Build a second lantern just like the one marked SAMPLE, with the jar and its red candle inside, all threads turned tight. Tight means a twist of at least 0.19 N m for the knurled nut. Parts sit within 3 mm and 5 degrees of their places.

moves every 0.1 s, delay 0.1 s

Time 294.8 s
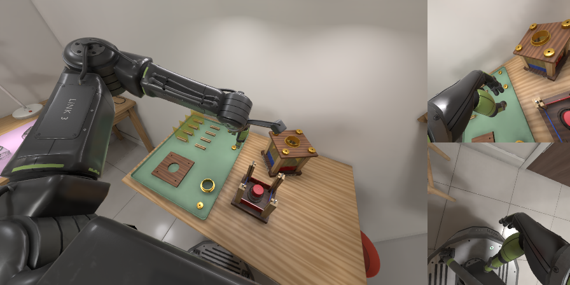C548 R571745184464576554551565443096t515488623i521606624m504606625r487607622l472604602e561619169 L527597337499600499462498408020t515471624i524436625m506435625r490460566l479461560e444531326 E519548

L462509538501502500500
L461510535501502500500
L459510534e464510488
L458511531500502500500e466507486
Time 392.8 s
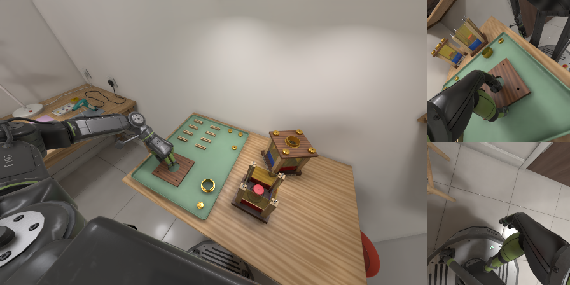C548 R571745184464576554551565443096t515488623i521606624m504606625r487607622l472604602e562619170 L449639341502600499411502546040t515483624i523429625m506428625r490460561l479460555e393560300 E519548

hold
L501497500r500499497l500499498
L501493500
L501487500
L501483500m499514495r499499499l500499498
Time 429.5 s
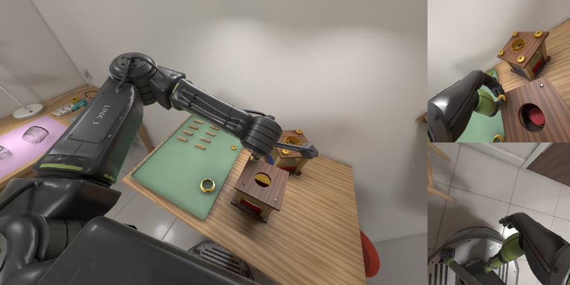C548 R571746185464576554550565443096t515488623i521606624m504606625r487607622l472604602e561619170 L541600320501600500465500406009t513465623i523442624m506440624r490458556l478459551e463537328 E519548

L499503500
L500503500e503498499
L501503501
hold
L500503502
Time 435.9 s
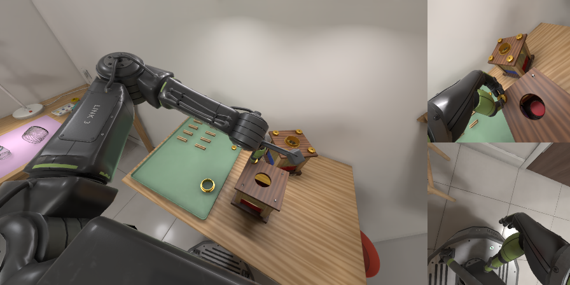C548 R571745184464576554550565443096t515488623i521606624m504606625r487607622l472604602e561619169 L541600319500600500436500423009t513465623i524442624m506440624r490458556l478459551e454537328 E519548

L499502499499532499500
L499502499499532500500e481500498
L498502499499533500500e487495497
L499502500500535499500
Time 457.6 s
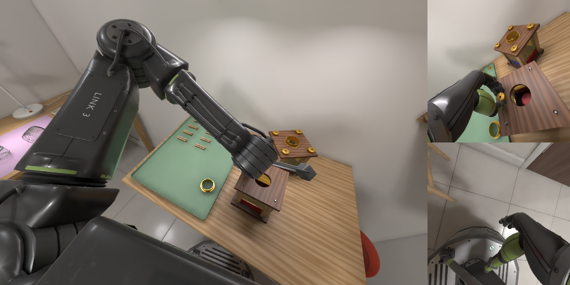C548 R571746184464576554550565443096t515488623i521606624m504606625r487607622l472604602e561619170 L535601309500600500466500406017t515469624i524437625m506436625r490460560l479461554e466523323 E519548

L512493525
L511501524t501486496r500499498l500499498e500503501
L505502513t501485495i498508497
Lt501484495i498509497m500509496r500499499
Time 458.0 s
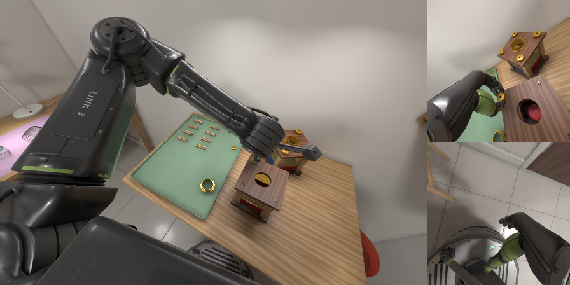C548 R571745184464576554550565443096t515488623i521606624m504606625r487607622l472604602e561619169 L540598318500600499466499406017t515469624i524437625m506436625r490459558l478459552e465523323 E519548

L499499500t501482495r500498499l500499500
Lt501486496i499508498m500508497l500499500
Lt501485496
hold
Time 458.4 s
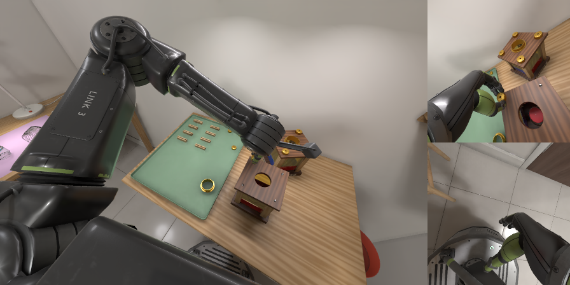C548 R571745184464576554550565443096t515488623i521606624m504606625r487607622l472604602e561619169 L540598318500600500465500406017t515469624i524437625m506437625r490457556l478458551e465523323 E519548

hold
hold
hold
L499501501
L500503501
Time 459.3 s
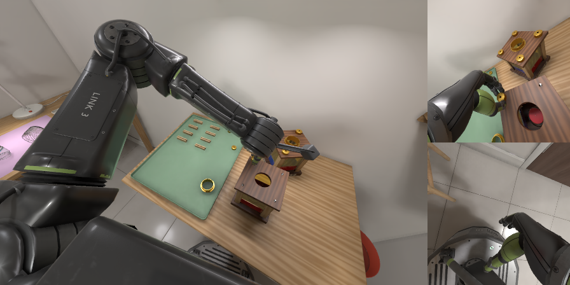C548 R571745184464576554550565443096t515488623i521606624m504606625r487607622l472604602e561619169 L541600319500600500466500406017t515469624i524437625m506437625r490457556l478458551e465524323 E519548

L499500501
L498500501
L497500500
L498500499
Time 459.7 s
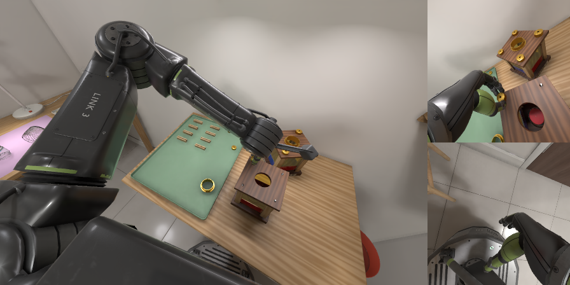C548 R571745184464576554550565443096t515488623i521606624m504606625r487607622l472604602e561619169 L540600319500600500466500406017t515469624i524437625m506437625r490457556l478458551e465524323 E519548

L499499498
L500500498
L501500500
L501500501
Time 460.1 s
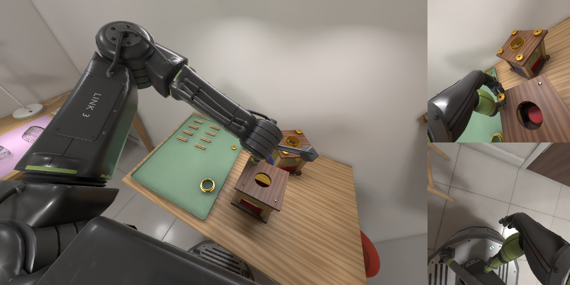C548 R571745184464576554550565443096t515488623i521606624m504606625r487607622l472604602e561619169 L540600318500600500466500406017t515469624i524437625m506437625r490457556l478458551e466524323 E519548

L500500502
hold
L498500502
L497500502
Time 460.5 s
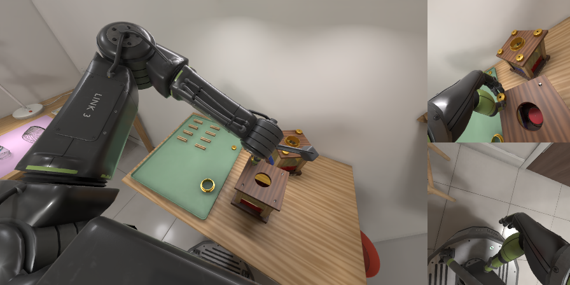C548 R571745184464576554550565443096t515488623i521606624m504606625r487607622l472604602e562619169 L541601319500600500466500406017t515469625i524438625m506437625r490457556l478458551e466524323 E519548

L498500500
L498500499
L499500499
L500500500
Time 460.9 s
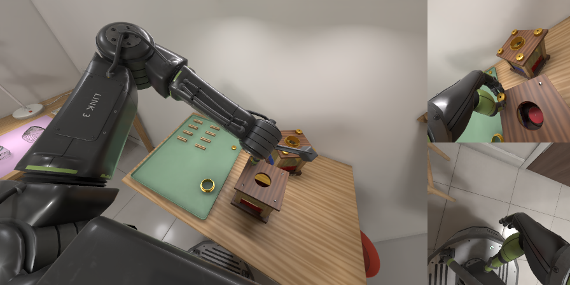C548 R571745184464576554550565443096t515488623i521606624m504606625r487607622l472604602e561619169 L540601319500600500466500406017t515469625i524437625m506437625r490457556l478458551e465525323 E519548

L501500500
L501499501
L500499502
hold
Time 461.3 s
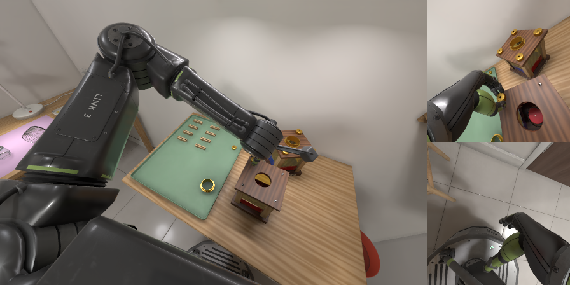C548 R571745184464576554550565443096t515488623i521606624m504606625r487607622l472604602e562619169 L541601319500600500466500406017t515469625i524438625m506437625r490457556l478458551e466525323 E519548

L499500501t501483495i498508497
L499501500t501481494i498509497m500508497
Lt501480493
Lt502479493i498510497m500509496
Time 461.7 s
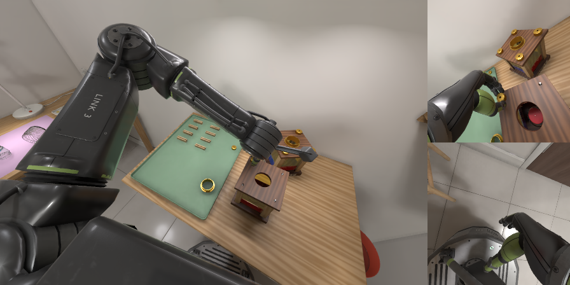C548 R571745184464576554550565443096t515488623i521606624m504606625r487607622l472604602e561619169 L540601319500600500466500406017t514469625i523438625m506437625r490457556l478458551e466525324 E519548

L499500500
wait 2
L499500501500508500500
L499500501500517500500
L499500501500525500500e477501503
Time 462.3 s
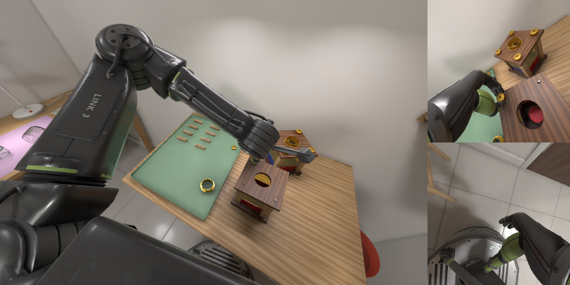C548 R571745184464576554550565443096t515488623i521606624m504606625r487607622l472604602e561619169 L540601319500600500458500409017t515469625i523438625m506437625r490457556l478458551e464525324 E519548

L499500500500530500500
L499500501500531500500
L499500501499532499500e475503500
L499500501499531499500
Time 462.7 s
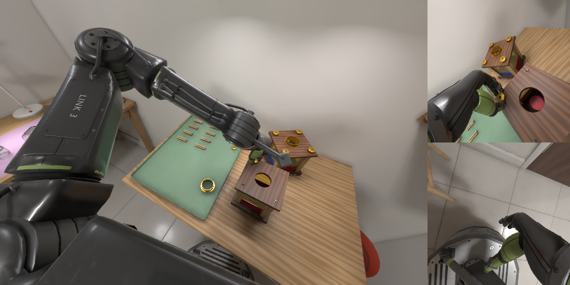C548 R571746184464576554550565443096t515488623i521606624m504606625r487607622l472604602e561619170 L540602319500600500423500436017t515469625i523438625m506437625r490457556l478458551e454527325 E519548

L499500500500531500500
L499501500500530500500e491494497
L499501500500529500500
L499500500500529500500
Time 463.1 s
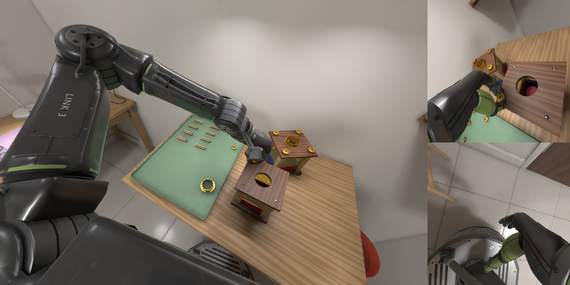C548 R571745184464576554550565443096t515488623i521606624m504606625r487607622l472604602e562619169 L540601319500600500403500477017t515469624i523438625m506437625r490457556l478458551e447525324 E519548

L500500501500530499500e490533509
L500500501500532499500e491551512
L499500501500534500500t501478492e498558511
L499500501500538500500
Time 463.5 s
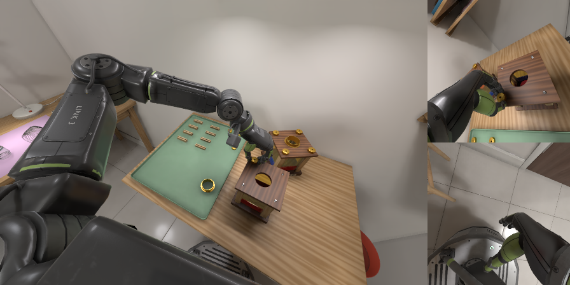C548 R571745184464576554551565443096t515488623i521606624m504606625r487607622l472604602e562619169 L540601319500600500403500523017t515469625i523438625m506437625r490457556l478458551e444537327 E519548

L500500501500543500500
L500500500500547500500
L500500500500550500500
L500500500500551500500
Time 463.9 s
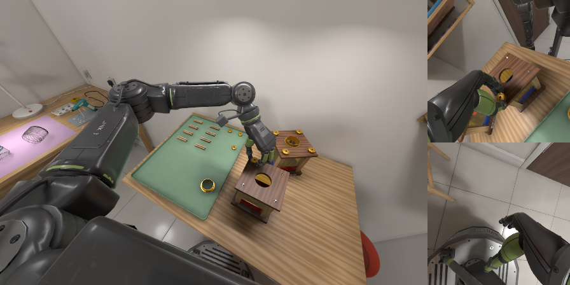C548 R571745184464576554550565443096t515488623i521606624m504606625r487607622l472604602e562619169 L540602319500600500437500577017t515469624i523437626m506437625r490457556l478458551e452553329 E519548

L500500500500551500500t500480493i499512496e550498495
L500499500501544500500
L500499500501530501500
L500499500501516501500e517495496
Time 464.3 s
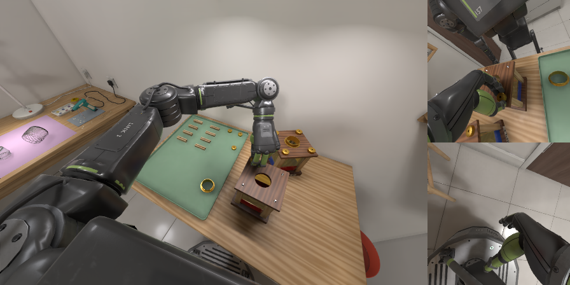C548 R571746184464576554550565443096t515488623i521606624m504606625r487607622l472604602e561619169 L540602319501600499500501600017t515469624i524438625m506437625r490457556l478458551e471554327 E519548

L499500499501507500500
hold
L499499500
hold
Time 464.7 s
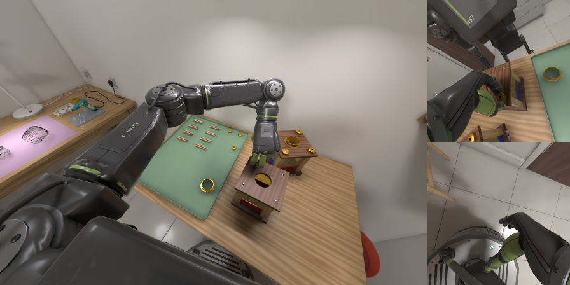C548 R571745184464576554550565443096t515488623i521606624m504606625r487607622l472604602e561619169 L540602319501600499509501600017t514469624i524438625m506437625r490457556l478458551e475553326 E519548

Lt501482494i498510497m500508497
L499498500t500485495i498508497m500506498
L499497500
L499496500t500485496
Lt501483495i498509497m500508497
Lt501481494i498510497m500509497
L499496500t502479493i498511496m500510496
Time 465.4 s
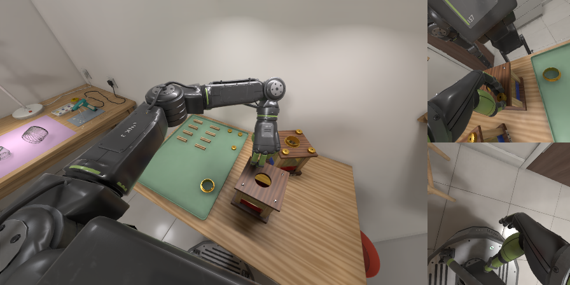C548 R571746184464576554550565443096t515488623i521606624m504606625r487607622l472604602e561619169 L540601319500600500509500600017t514469624i523437625m506436626r490457556l478458551e475553326 E519548

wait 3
Lt501488497i499506498m500506498
Lt500499500i500501500m500501500
Lt500502500i500498500m500498500
Lt500504500i500496500m500496500
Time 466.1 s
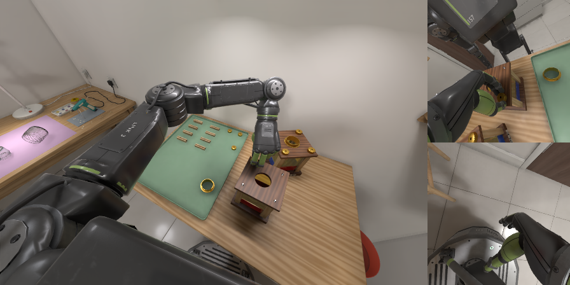C548 R571746184464576554550565443096t515488623i521606624m504606625r487607622l472604602e561619169 L540601319500600500509500600019t514470625i523436626m507435626r490457556l478458551e475553326 E519548

Lt500507499i500493499m500494499r500501502l500501501
Li500495500r500502504l501502503
Lt501503499m500498499r500501503l501502506
Lt501501500r500501506l500501504
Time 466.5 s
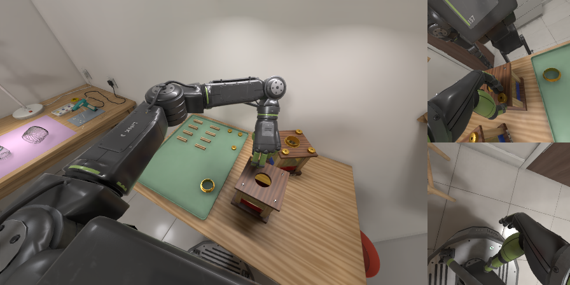C548 R571746184464576554550565443096t515488623i521606624m504606625r487607622l472604602e561619169 L540600319500600500509500600032t514477624i523430625m507430625r490459559l478459553e475553327 E519548

L499500499
Lr500501505l500500502
Lt500499500r500500502
Lr500500502
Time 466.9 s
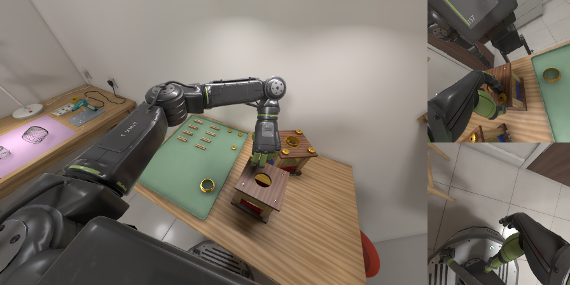C548 R571746184464576554550565443096t515488623i521606624m504606625r487607622l472604602e561619169 L540601319500600500509500600032t515477624i523430625m507430625r490460564l478460557e475553327 E519548

Ll500500501
L499500500
L499502500l501500501
L499503501l501501501
L499503501
L499503500
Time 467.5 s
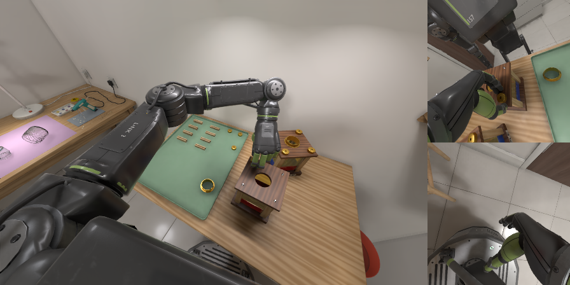C548 R571746184464576554550565443096t515488623i521606624m504606625r487607622l472604602e561619169 L540602319500600500509500600031t515476624i523430625m507430625r490459566l479460559e475553326 E519548

L499503500
L499503500
hold
hold
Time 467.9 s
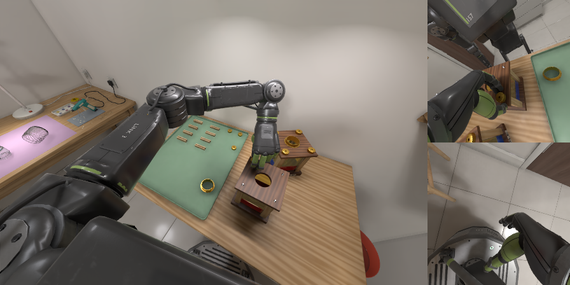C548 R571746184464576554550565443096t515488623i521606624m504606625r487607622l472604602e561619169 L540603319500600500509500600031t515476624i523430625m507430625r490460566l479461559e475554327 E519548

L499499501i501500500
L499497501
hold
hold
hold
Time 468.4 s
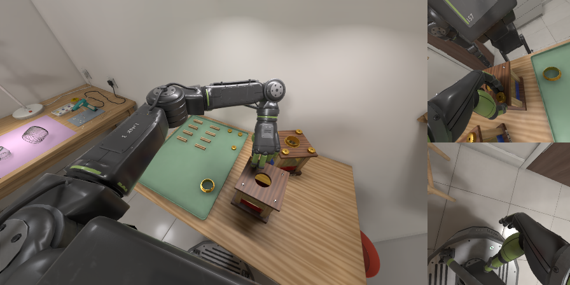C548 R571746184464576554550565443096t515488623i521606624m504606625r487607622l472604602e561619169 L540602319500600500509500600031t515476624i524430625m507430625r490460566l479461559e475554326 E519548

hold
L498499499500488500500
L498499499500474500500e475499506
L497499500500463500500
L497499500500456500500
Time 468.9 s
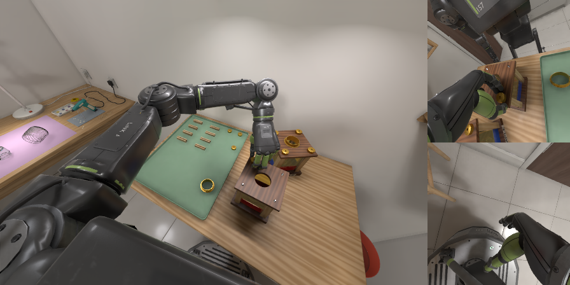C548 R571746184464576554550565443096t515488623i521606624m504606625r487607622l472604602e561619169 L540602319500600500484500599031t515476624i524430625m507430625r490460566l479461559e470554328 E519548

L498499499500452500500e455494503
L499499499500452500500
L499499499500453499500e462483498
L499499499500454499500
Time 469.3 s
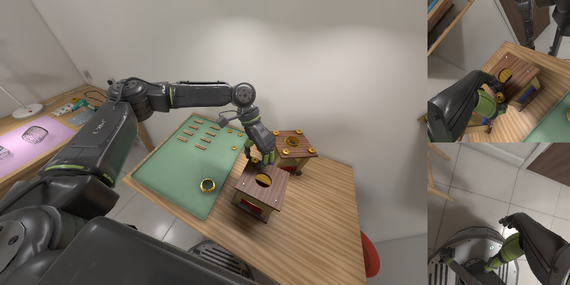C548 R571745184464576554550565443096t515488623i521606624m504606625r487607622l472604602e561619169 L540602319499600500423499564031t515476624i524430625m507430625r490460566l479461559e452551329 E519548

L499499499500459499500e480469495
L500499499500465499500
L500499500500467500500
L500500500500468500500
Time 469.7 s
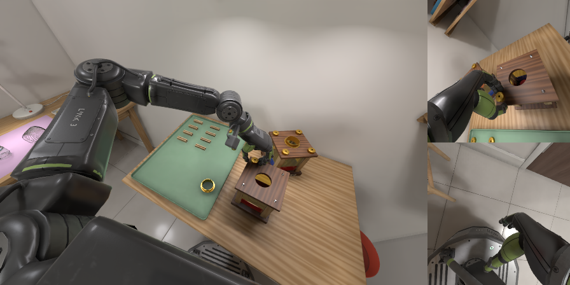C548 R571746184464576554550565443096t515488623i521606624m504606625r487607622l472604602e561619170 L540602319500600500401500511031t515476624i524430625m507430625r490460566l479461559e443540328 E519548

L500499499500468500500e503496499
L500499499500468500500e503518504
L500500501500462500500e509528507
L500499501500455500500
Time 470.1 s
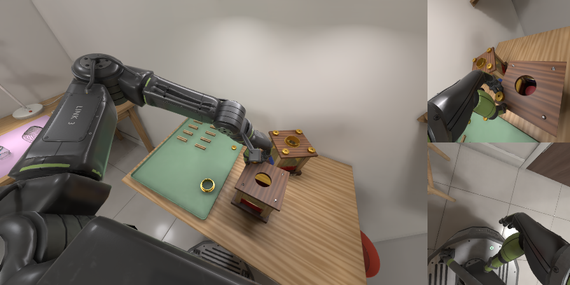C548 R571745184464576554550565443096t515488623i521606624m504606625r487607622l472604602e562619169 L540602318500600500407500463031t515476624i524430625m507430625r490460566l479461559e444537327 E519548

L501499501500452500500
L501499500500453500500
L501500500500463501500
L500500500501477501500
